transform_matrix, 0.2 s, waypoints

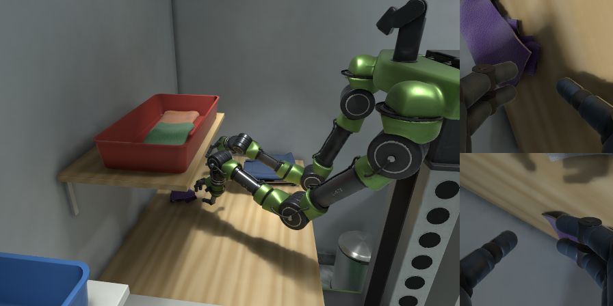R 691 -386 117, 67 -12 -74, -35 82 -45, 35, tips 0 -26 146, 12 26 147, -12 26 147. L 674 -144 71, 59 -45 -67, -53 41 -74, 35, tips 0 27 146, 12 -25 147, -12 -25 147. Base. Camera 399 963 806, 12 -90 -43, -99 -14 0
right matrix: -0.660 -0.348 0.666 0.691 -0.556 0.823 -0.121 -0.386 -0.506 -0.450 -0.736 0.117; gripper: 0.035; thumb: 0.000 -0.026 0.146; index: 0.012 0.026 0.147; middle: -0.012 0.026 0.147
left matrix: -0.613 -0.530 0.587 0.674 -0.790 0.414 -0.452 -0.144 -0.003 -0.740 -0.672 0.071; gripper: 0.035; thumb: 0.000 0.027 0.146; index: 0.012 -0.025 0.147; middle: -0.012 -0.025 0.147
base: 0.000 0.000 0.000

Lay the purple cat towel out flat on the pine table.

right matrix: -0.704 -0.221 0.675 0.695 -0.385 0.917 -0.102 -0.385 -0.596 -0.331 -0.731 0.117; index: 0.012 0.025 0.147; middle: -0.012 0.025 0.147
left matrix: -0.612 -0.529 0.588 0.678 -0.791 0.412 -0.452 -0.148 -0.003 -0.742 -0.671 0.068; middle: -0.012 -0.026 0.147
